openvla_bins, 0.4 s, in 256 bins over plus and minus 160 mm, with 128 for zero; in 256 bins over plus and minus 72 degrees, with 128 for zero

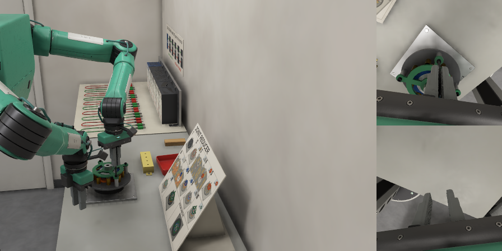R -342 244 1340, -2 93 37, 74 26 -62, 26. L -262 133 1546, -2 93 37, -75 23 -62, 5. Base. Camera 843, 1 -93 -37

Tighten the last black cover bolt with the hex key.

128 128 128 128 128 128 60 126 128 128 126 212 160 1 128 128 128
